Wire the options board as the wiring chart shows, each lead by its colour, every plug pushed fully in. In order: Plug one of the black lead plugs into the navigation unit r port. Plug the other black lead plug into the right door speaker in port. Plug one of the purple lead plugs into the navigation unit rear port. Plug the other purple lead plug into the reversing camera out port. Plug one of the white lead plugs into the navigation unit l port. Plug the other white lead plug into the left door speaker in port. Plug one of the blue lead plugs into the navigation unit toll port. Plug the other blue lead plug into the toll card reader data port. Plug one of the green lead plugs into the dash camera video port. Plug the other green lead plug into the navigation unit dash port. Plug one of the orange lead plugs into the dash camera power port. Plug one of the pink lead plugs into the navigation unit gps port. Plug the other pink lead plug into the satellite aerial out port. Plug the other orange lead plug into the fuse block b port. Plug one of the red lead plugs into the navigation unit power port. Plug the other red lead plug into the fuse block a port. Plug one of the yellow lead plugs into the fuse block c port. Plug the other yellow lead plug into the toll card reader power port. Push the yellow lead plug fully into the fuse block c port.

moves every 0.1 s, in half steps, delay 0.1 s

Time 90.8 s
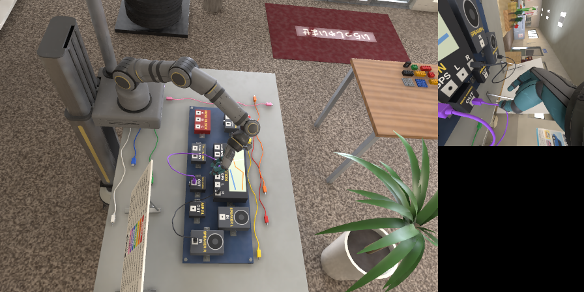C558 R524752378432573488492477403015t512520605i513559605m506536562e491691439

R557392564454440509500
R555398565456438509500
R554404568457438506500
R550408570457438506500
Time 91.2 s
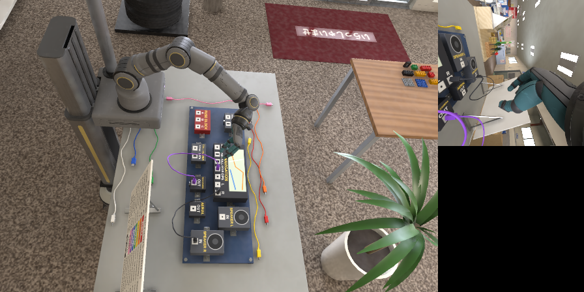C558 R531737385437564456519458411015t512520605i513559605m506536562e488680451

R549414572458438503500
R548416573458436503500
R547420576460436503500
R547424576461436502500
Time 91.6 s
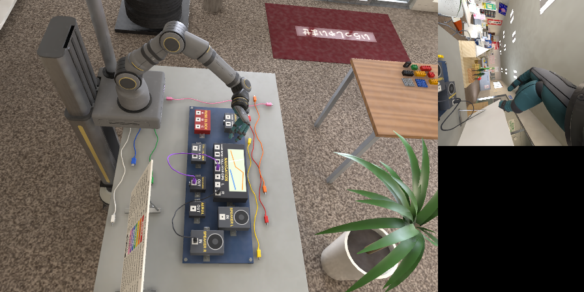C558 R540721396458547423549440437015t512520605i513559605m506536562e481672460

R544430579462434499500
R545434581464434498500
R542440584464432498500
R541444587466432498500
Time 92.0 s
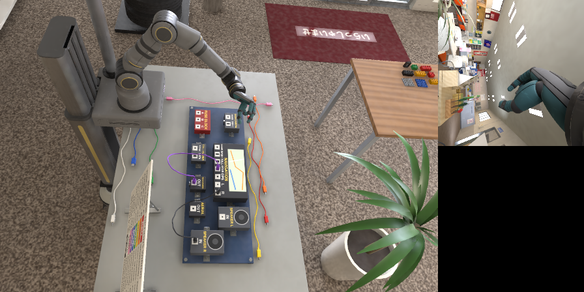C558 R548710407487530406565430469015t512520605i513559605m506536562e473666465

R540450590467432499500
R539456592469432499500
R536466596470430500500
R535472598470430500500
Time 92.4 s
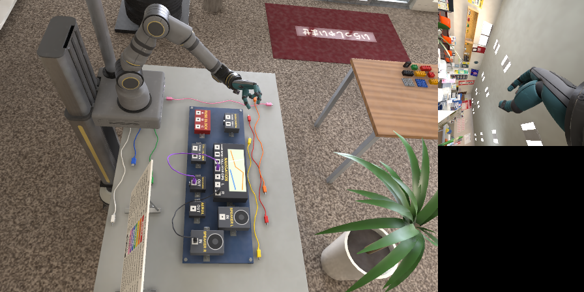C558 R555702420521514403569428505015t512520605i513559605m506536562e467662466

R532480602470430502500
R531488604471430504500
R528498608473428508500
R524508609474428510500
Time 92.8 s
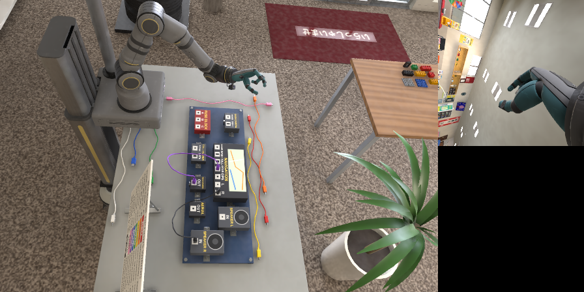C558 R561698436554500416562432539015t512520605i513559605m506536562e462660466

R521520611474428511500
R517528613475430513500
R513538614476430515500
R512548615475430518500
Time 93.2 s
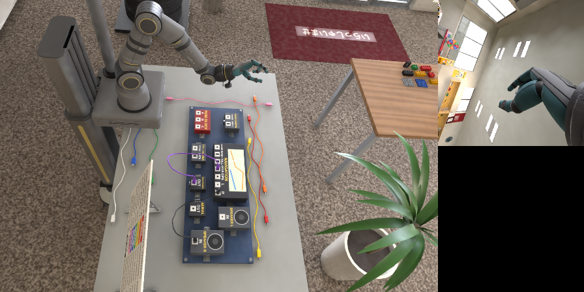C558 R565700454580494441546442568015t512520605i513559605m506536562e461659465

R507558615474430520500
R505566614474430520500
R499576612475430522500
R497584611473432523500
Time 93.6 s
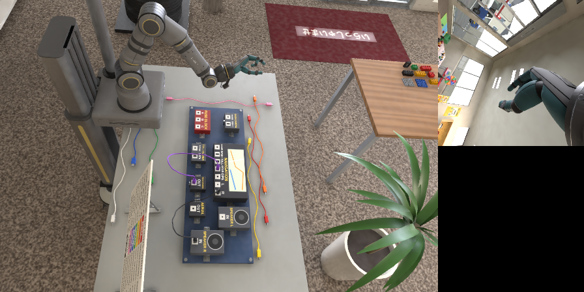C558 R567707470595496469526454585015t512520605i513559605m506536562e463660465

R493592608474434525500e548528520
R492598604472436526500
R491604598474438525500
R490604590475444522500
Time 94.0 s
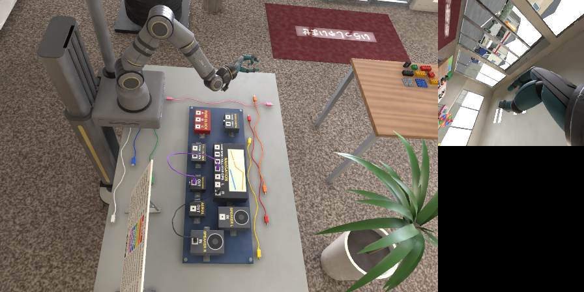C558 R566723490599508506497470595015t512520605i513559605m506536562e470664468

R489592573479454518500
R489574555482464514500
R493548534
hold
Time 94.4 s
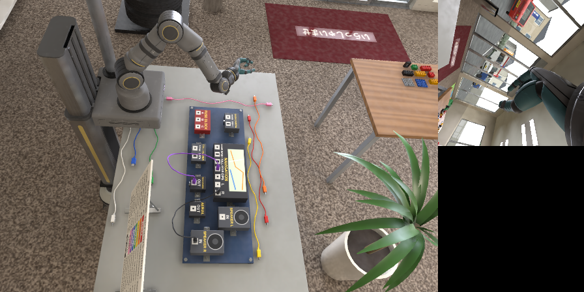C558 R564737502594519528476479595015t512520605i513559605m506536562e477670471

hold
hold
R500500500501498502500
hold
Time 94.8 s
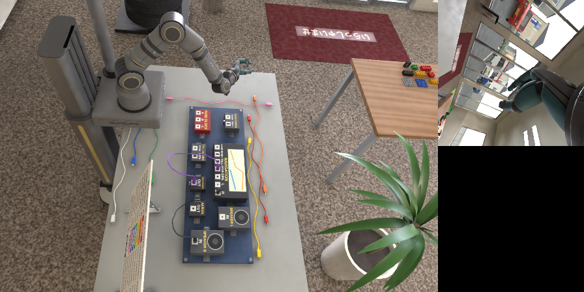C558 R564739504593521531473480594015t512520605i513559605m506536562e479671471

hold
R499500498500500500500
hold
B496496504
B490488511
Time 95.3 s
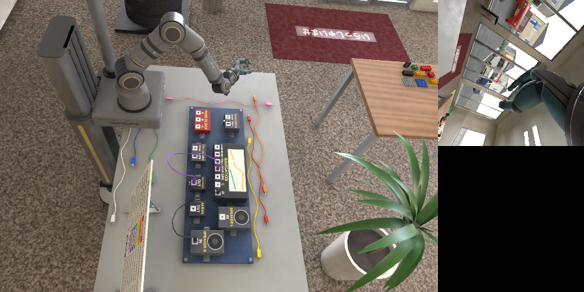C558 R564739504593521531473480594015t512520605i513559605m506536562e479671471

B482478519
B475470527
B469462534
B464455539
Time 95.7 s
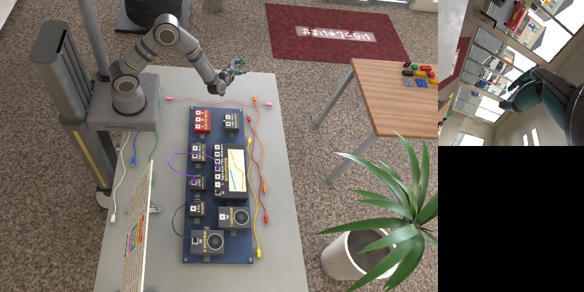C558 R556739503591521535469480593015t512520605i513559605m506536562e472671466

B460450544
B457446547
B455444549
B455444549
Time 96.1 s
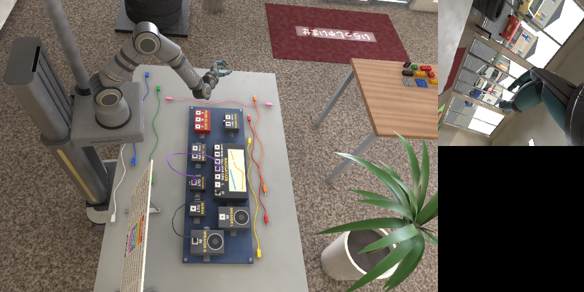C558 R535739499586521546458480588015t512520605i513559605m506536562e456671453

B456445549
B459448546
B463453541
B467460536
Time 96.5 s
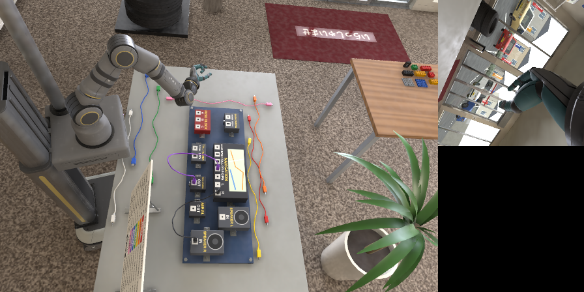C558 R511739491579521557446480582015t512520605i513559605m506536562e440671435

B473467530
B480476522
B487485514
hold
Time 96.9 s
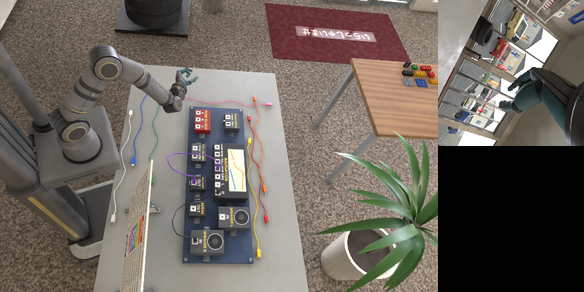C558 R497739484574521564439480577015t512520605i513559605m506536562e431671422

R502500504
hold
hold
hold
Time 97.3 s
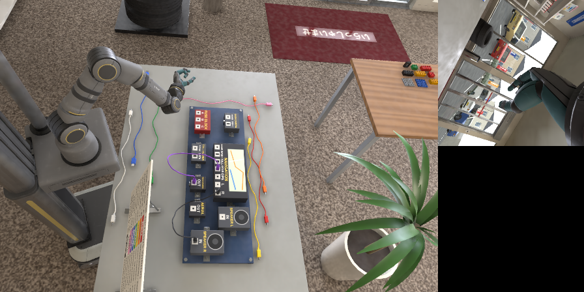C558 R496739484573521565439480576015t512520605i513559605m506536562e430671421

hold
R497500497498498501500
R474498490494492501500
R445498479486482502500
